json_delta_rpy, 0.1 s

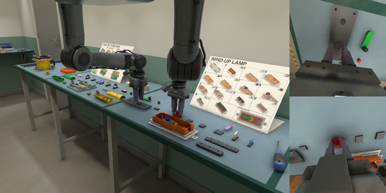R 424 32 833, 0 0 -100, 0 -100 0, 28. L 388 270 845, 0 0 -100, 100 0 0, 28. Base. Camera -362 -514 1245, 67 66 -34, 70 -71 0

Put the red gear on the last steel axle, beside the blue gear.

{"right": {"grip": 0.00}}
